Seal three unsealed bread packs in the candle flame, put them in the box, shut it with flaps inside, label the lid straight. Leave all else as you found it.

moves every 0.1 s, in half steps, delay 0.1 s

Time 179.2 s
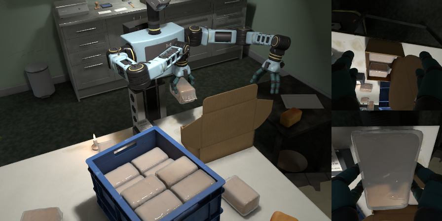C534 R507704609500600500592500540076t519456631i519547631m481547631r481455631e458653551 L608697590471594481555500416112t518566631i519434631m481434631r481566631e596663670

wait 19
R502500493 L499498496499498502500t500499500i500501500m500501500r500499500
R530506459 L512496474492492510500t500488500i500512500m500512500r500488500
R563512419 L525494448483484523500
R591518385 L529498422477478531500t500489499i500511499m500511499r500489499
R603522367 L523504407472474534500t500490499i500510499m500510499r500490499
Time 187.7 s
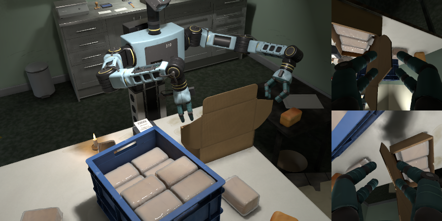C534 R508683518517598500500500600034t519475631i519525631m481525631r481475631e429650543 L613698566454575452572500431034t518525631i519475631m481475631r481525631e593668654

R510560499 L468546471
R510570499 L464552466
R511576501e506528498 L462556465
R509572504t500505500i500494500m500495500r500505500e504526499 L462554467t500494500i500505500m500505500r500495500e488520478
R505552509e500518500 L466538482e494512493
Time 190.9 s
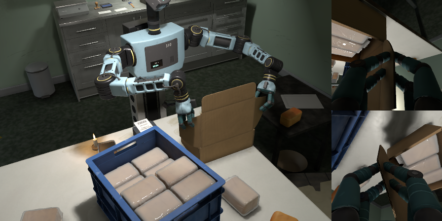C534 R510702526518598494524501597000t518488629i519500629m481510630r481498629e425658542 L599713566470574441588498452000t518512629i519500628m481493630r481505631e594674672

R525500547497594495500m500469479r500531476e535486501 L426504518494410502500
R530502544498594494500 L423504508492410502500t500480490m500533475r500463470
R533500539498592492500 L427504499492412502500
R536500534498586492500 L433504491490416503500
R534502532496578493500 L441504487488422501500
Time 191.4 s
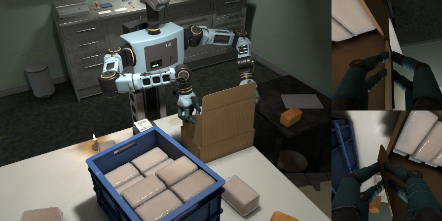C534 R513702533514598483572502569000t519488629i519500629m481509629r481496629e431656543 L588713570506573432600498506000t519511629i519499628m481496629r481508631e594672683

R529504532494568491500 L447508489485432500500t500482490i500529477m500530477e491548426
R516510535484546488500 L460514498478454496500e491538457
R502516539475524484500t500522488m500472481r500533475 L470522510471474491500
R492524546464508483500 L477532521465492485500
R486532549460500482500 L480538526460500482500t500483491r500460469
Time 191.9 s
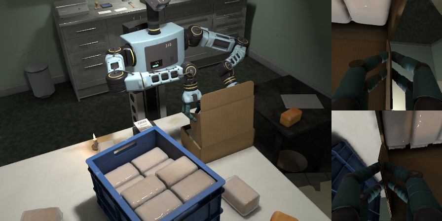C534 R518704540510595471596498527000t519488629i519501629m481508629r481495630e437656543 L579715569539565434585502552000t519511628i519498628m481496629r481508631e593680673

R485538552456498481500 L482544527457502480500
R482544550454496481500e506512500 L484548527455504479500
R484548548454496481500e517514502 L486552524455504477500
R485548543456494483500 L487550522456506476500
R490534534468494488500 L490538515469506484500
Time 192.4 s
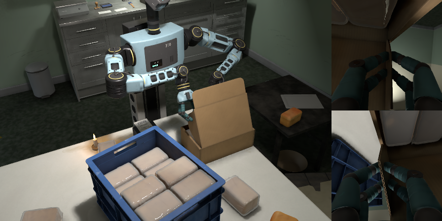C534 R514711548520581444596494527000t519488629i519501629m481507629r481495630e436658543 L577722574546538420585507552000t519511628i519498628m481496629r481508631e590686682

hold
hold
Rm500473482r500534474 L494506500499502496500r500460467
R502498506
hold
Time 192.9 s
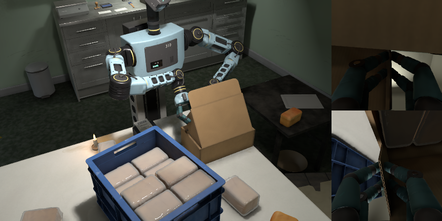C534 R513715551526571434595492529000t519488629i519501629m481507629r481494630e438660544 L576726575547523415586508550000t519511628i519498628m481496629r481509631e588689685

Rt500517491i500475482m500479487r500527481
Rt500506498i500491495m500493497r500510495
Rt500499500i500501500m500501500r500499500
Rt500497500i500503500m500503500r500497500
Rt500495500i500504500m500505500r500496500
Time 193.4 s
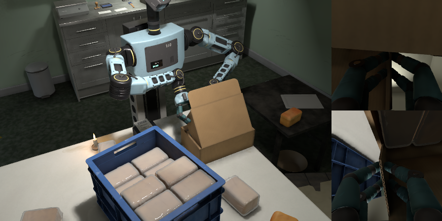C534 R513715552526571434595492529000t519486630i519503630m481508629r481491630e439660544 L576726576547523415586508550000t519511628i519498628m481496629r481508631e588689685

Rt500493501i500516501m500509501r500491500 L496502499
Rt500492501r500490500
Rt499493501m500506501r500491500
R495496503m500504501r500497500
R488474526498496501500t500502500
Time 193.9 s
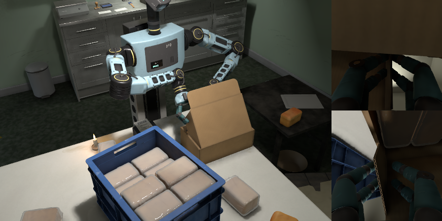C534 R514715552526571434595493530026t519476631i519518631m481517630r481480631e439660544 L576726575547523415587508549000t519511628i519498628m481496629r481508631e588690685

R478448549499492504500t500497500i500510500m500511501r500493500
R472422567501484512500t500485500i500521500m500522500r500480500 Lt499483492m500530478r500460467
R474404571506476521500t500481500i500523500m500523500r500478500e508434506
R478388566512462536500r500484500e498408509
R484376558519450547500e491404513
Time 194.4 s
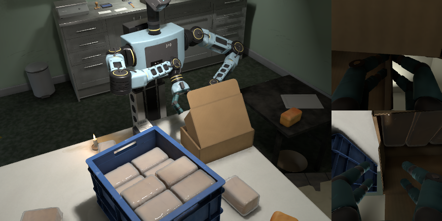C534 R510705560527573437593497537055t518463631i519535631m481535631r481465631e440655544 L576726575546523415587508549000t518511629i519498628m481496630r481508631e588689685

R496374547523438556500
R509378535527430555500
R529394515527422549500
R548410495527418540500 Lr500460466
R563424479528414534500
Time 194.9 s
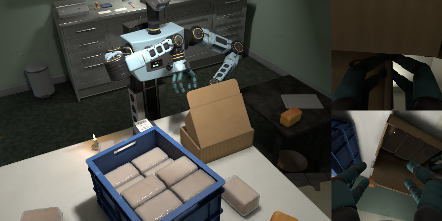C534 R511681569521590461564518575070t518457631i519543631m481543631r481457631e439640546 L576726575546523414587508549000t518511629i519498628m481495630r481508631e588689685

R571432471527412532500
R576440465527412530500
R578450460526414526500
R582474451521418517500
R586500442518422506500
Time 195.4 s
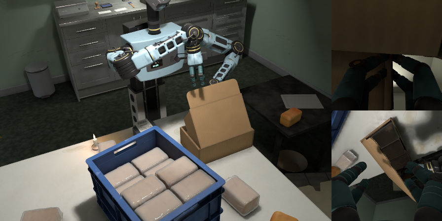C534 R526668564514598489508510599070t518457631i519543631m481543631r481457631e448639549 L576726575546523415587508549000t518511629i519498628m481495630r481508631e588689685

R588524433514424498500
R585542432512430493500
R560556455507448494500
R531564485e522526504
R503558518496488501500
